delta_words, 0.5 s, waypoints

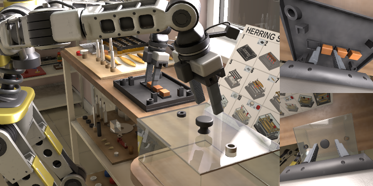R 134 336 783, 27 95 14, 44 0 -90, 55. L 25 505 1378, -19 98 -9, 43 0 -90, 40. Base. Camera 539, -1 37 93, 100 3 0

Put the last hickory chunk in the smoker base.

R right 0 L left 2 up 18 away 4 tipaway 0 close 5 B500500500
